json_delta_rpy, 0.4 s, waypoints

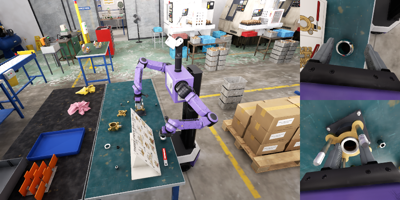R 442 47 82, 0 0 -100, 28 96 0, 42. L 286 440 56, 13 -46 -88, -98 7 -18, 75. Base. Camera 503 1304 982, -11 -83 -55, -98 17 -6

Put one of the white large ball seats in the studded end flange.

{"right": {"position": {"x": 0.2, "y": 0.1, "z": -0.5}, "grip": 0.34}, "left": {"position": {"x": 5.8, "y": 34.2, "z": -12.2}, "rotation": {"roll": -21.7, "pitch": 10.1, "yaw": 16.6}}}
